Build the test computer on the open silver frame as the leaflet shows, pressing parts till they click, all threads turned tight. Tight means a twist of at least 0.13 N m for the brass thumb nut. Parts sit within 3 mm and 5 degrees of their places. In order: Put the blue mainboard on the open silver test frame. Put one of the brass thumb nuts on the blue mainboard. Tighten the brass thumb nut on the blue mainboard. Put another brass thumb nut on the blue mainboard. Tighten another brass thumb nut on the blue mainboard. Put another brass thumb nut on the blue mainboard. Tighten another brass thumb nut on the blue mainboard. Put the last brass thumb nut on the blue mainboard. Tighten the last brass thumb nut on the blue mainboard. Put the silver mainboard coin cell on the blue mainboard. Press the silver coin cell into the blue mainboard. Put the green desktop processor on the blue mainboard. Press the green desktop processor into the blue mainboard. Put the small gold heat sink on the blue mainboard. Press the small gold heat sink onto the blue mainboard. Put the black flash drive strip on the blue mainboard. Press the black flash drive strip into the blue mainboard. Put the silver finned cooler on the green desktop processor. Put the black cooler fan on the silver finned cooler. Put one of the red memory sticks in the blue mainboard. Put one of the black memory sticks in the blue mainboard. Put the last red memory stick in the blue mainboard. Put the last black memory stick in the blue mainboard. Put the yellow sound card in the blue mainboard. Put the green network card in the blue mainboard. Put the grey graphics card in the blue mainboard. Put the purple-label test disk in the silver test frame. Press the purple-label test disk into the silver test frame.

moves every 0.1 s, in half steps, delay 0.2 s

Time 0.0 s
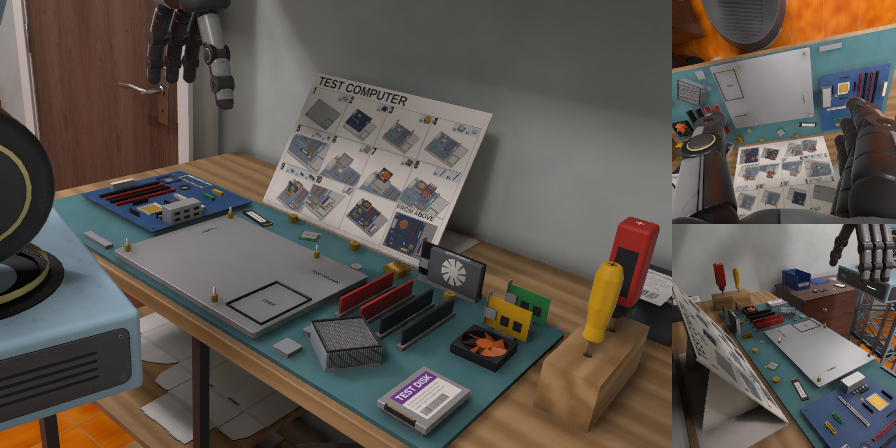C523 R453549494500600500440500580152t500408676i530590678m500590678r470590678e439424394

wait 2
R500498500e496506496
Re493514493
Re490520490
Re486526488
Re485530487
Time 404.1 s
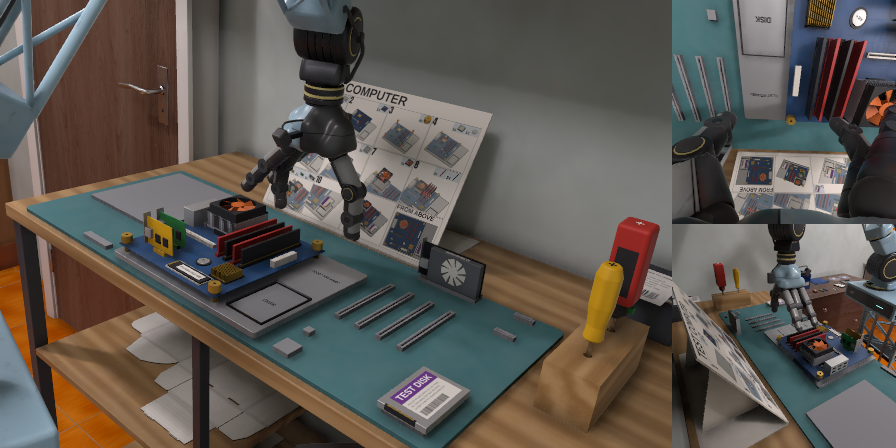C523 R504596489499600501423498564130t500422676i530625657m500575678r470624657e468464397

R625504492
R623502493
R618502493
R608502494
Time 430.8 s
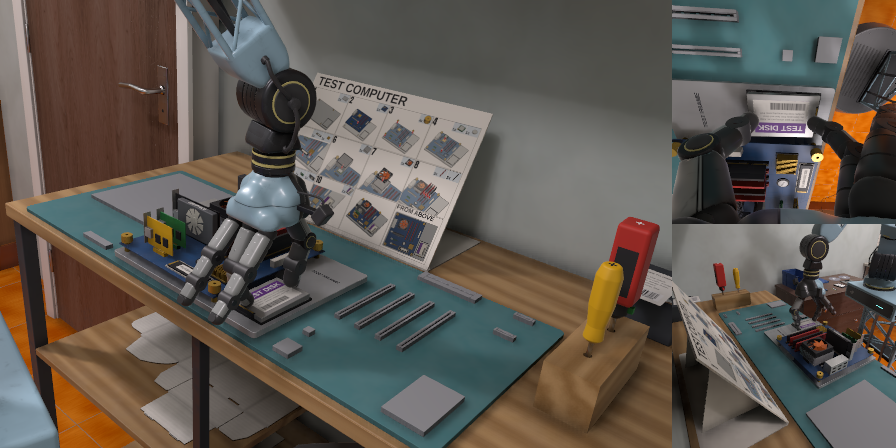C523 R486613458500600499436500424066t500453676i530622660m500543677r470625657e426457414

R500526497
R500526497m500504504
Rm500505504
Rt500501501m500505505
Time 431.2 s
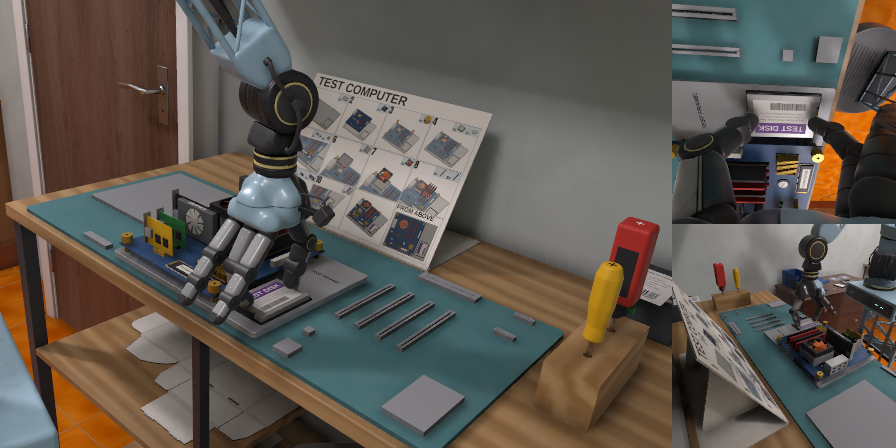C523 R486614458499600498436498424067t500453676i530622660m500543676r470625657e426457415

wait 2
R500516497m500506505
R500504497
R497482497m500507504
R494460497t500499500m500508502
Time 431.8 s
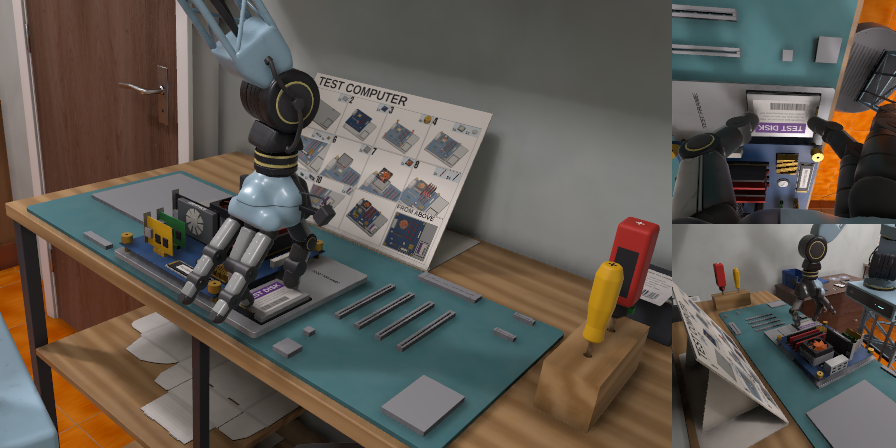C523 R486613458499600498436498424066t500454676i530622660m500543678r470625657e426457415

R484444501m500501498
R477446505m500496497
R483468505e481488474
Re483498500
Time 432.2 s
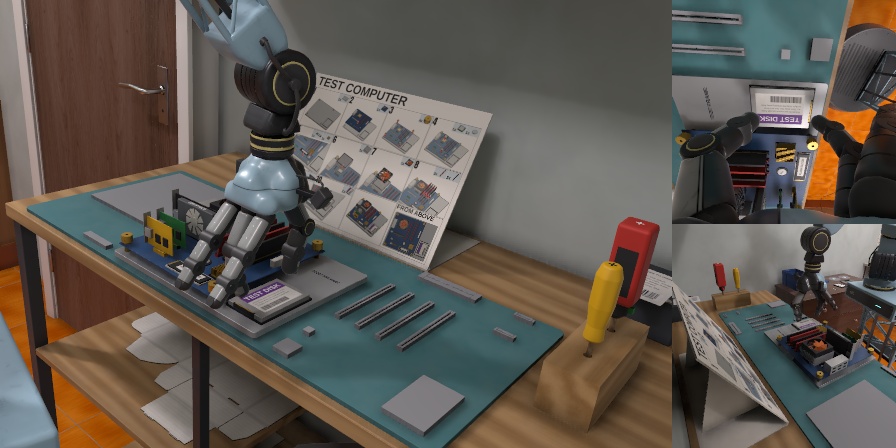C523 R485606458500600500436500424072t500454676i530622660m500549681r470625657e422454407

Rm500499499e485504514
Re484504515
Re484504515
Re484504515
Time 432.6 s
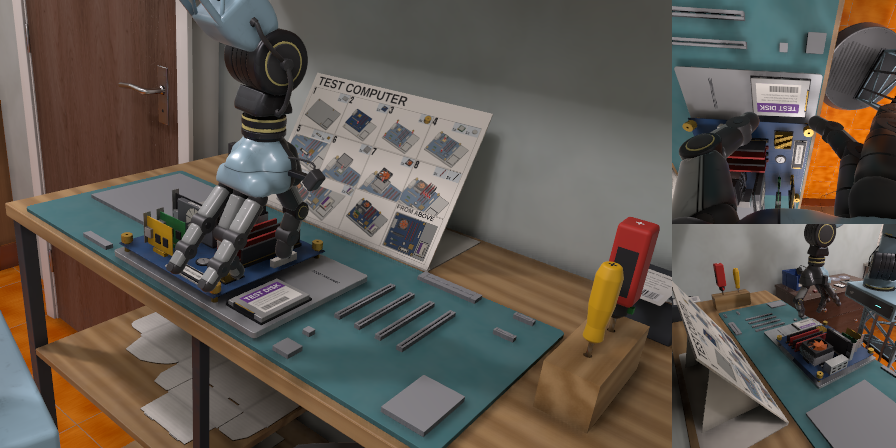C523 R483602458501600500436500423068t500453676i530622660m500545679r470625657e419453404

Re483504517
Re481504515
Re481506515
Re480506516
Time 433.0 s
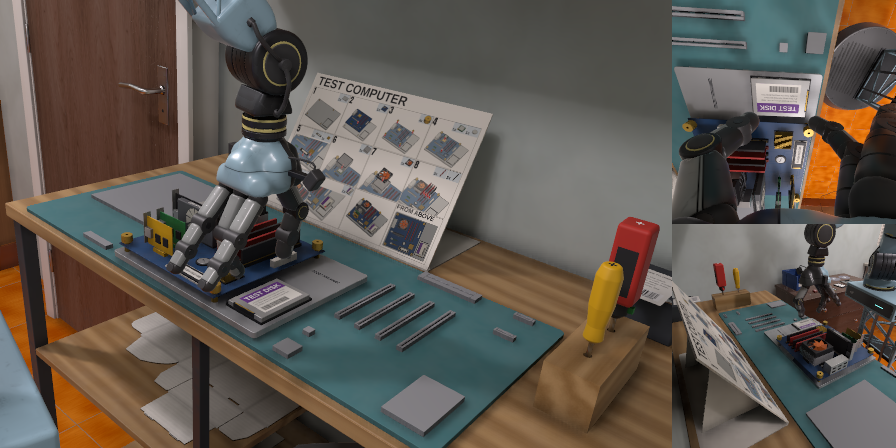C523 R483602458500600500436500423068t500453676i530622660m500544678r470625657e415453408

Re481506518
Re480506519
Re480508519
Re478510518
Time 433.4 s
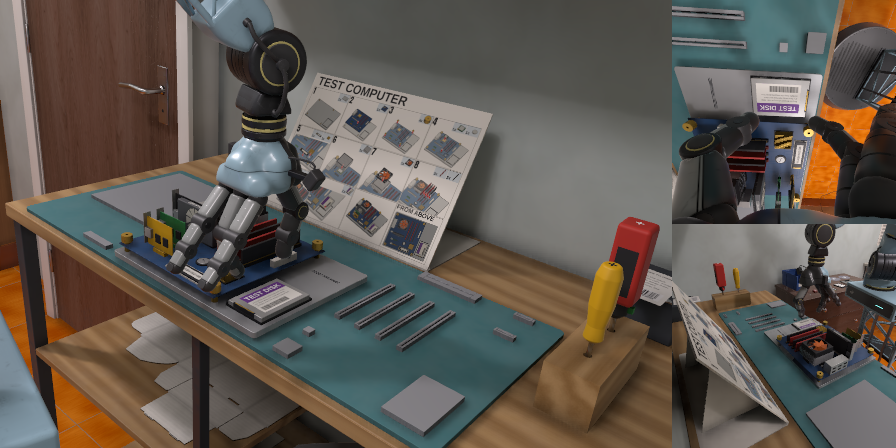C523 R483602458501600500436500423068t500453676i530622660m500544678r470625657e411455411

Re477510519
Re477510522
Re477510522
Re475512523
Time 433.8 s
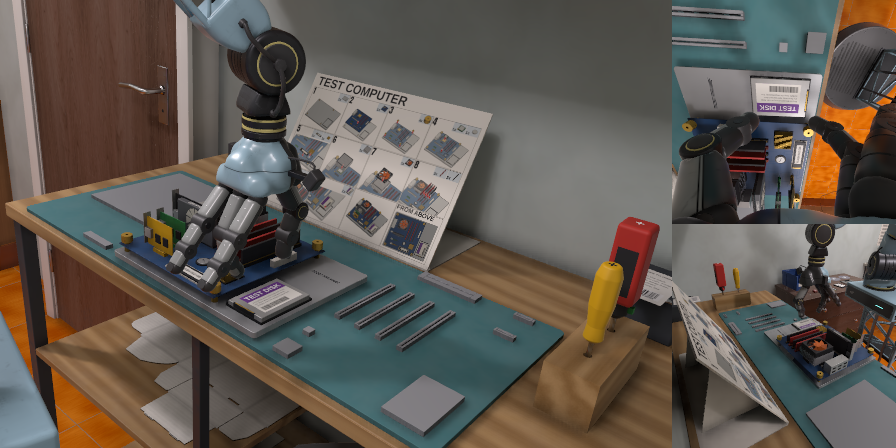C523 R483602458501600500436500424068t500453676i530622660m500544678r470625657e407457415

Re475514523
Re475514523
Re475516526
Re475518526
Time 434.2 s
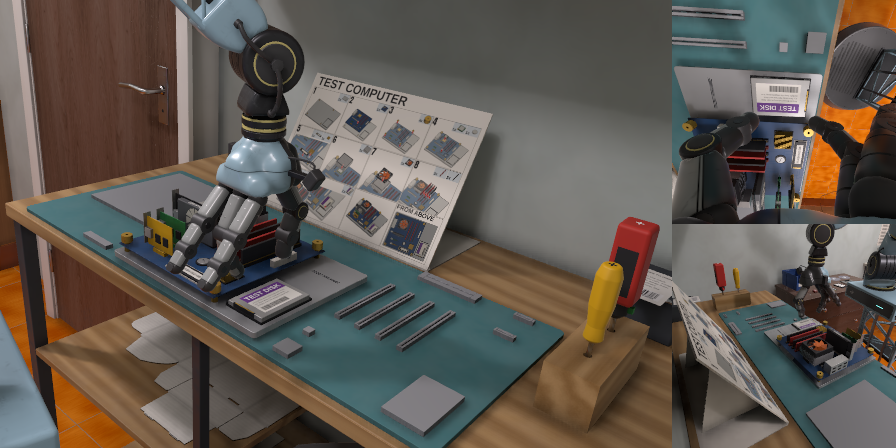C523 R483602458501600500436500423068t500453676i530622660m500544678r470625657e402459420

Re475518526
Re474520528
Re474520528
Re474522528
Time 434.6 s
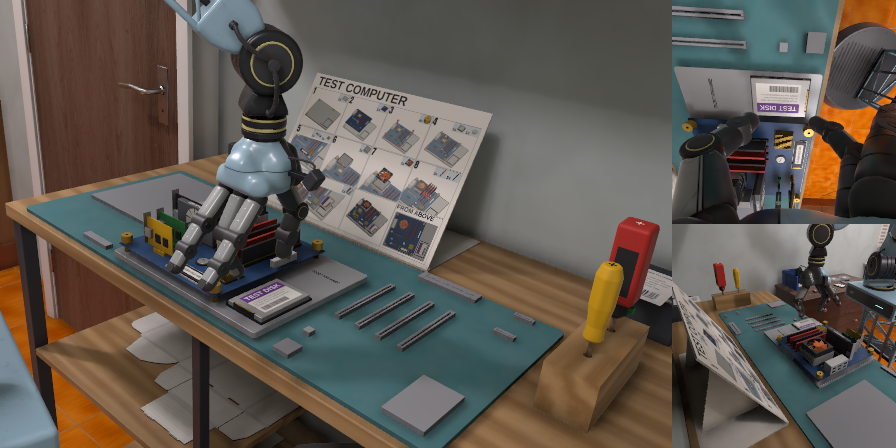C523 R483602458501600500436500424068t500453676i530622660m500544678r470625657e396463426

Re475524529
Re474526530
Re474526530
R499500499e474528530
